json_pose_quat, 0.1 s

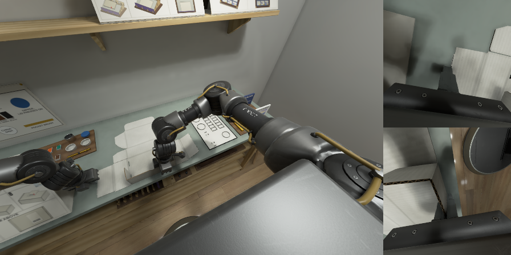R 432 -11 22, 7 21 -98, -100 -1 -7, 3. L 516 305 14, 26 1 -96, 2 -100 -1, 0. Base. Head -25 48. Camera 118 -33 651, 61 -28 -74, -42 -91 0
{"right": {"position": [0.432, -0.011, 0.022], "rotation": [0.099, -0.710, 0.695, 0.048], "gripper": 0.003}, "left": {"position": [0.516, 0.305, 0.014], "rotation": [0.004, -0.991, -0.007, -0.132], "gripper": 0.000}, "base": [0.000, 0.000, 0.000], "head": [-0.434, 0.841]}

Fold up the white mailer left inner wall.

{"right": {"position": [0.432, -0.012, 0.010], "rotation": [0.094, -0.709, 0.697, 0.051], "gripper": 0.000}, "left": {"position": [0.519, 0.302, 0.020], "rotation": [-0.029, -0.991, -0.012, -0.131]}}
